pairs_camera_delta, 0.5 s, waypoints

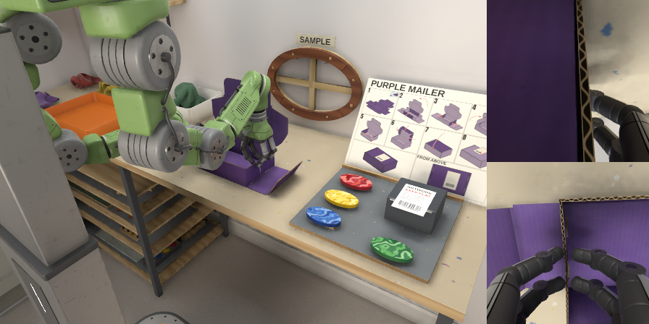R 51 -6 1202, 7 85 52, -77 -29 57, 8, tips 19 -12 147, 18 12 141, -18 11 140, -18 -11 140. L -103 -52 1352, 50 27 82, -78 -28 56, 14, tips 17 15 146, 18 -15 142, -18 -15 145, -18 14 144. Base. Camera 682, -7 -85 -51

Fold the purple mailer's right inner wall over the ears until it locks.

R: position x=+62 y=-18 z=-71 rotation rx=+8.9 ry=-6.1 rz=+9.2 grip=+21 thumb thumb_x=+0 thumb_y=-11 thumb_z=+0 index index_x=+0 index_y=+11 index_z=+6 middle middle_x=+0 middle_y=+13 middle_z=+6 ring ring_x=+0 ring_y=-12 ring_z=+6 | L: position x=-3 y=+0 z=-4 rotation rx=-6.1 ry=-4.1 rz=+7.6 grip=+69 thumb thumb_x=+1 thumb_y=+33 thumb_z=+1 index index_x=+0 index_y=-36 index_z=+4 middle middle_x=+0 middle_y=-34 middle_z=+2 ring ring_x=+0 ring_y=+34 ring_z=+2 | base forward=+0 left=+0 turn_left=+0.0
